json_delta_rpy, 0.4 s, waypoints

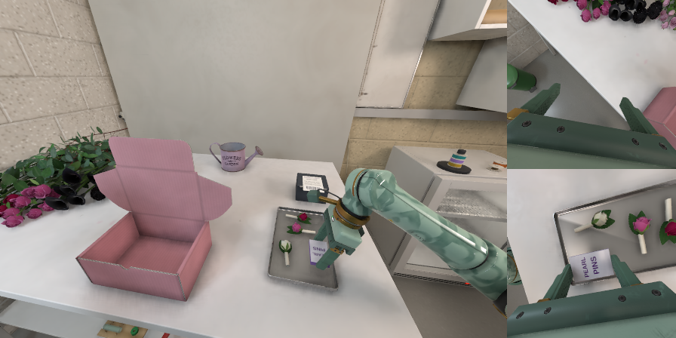R 394 -329 960, 19 25 -95, 80 -60 1, 69. L 617 436 1085, 50 -1 -87, -1 -100 0, 110. Base. Head -24 27. Camera 167 -38 1359, 81 -37 -45, -41 -91 0

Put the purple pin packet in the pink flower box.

{"right": {"position": {"x": -16.6, "y": 115.3, "z": 102.7}, "rotation": {"roll": 0.3, "pitch": 0.0, "yaw": 14.5}, "grip": 0.58}, "left": {"position": {"x": 0.2, "y": 0.2, "z": -0.3}}, "base": {"forward": -0.1, "left": -0.2, "turn_left": 0.0}}
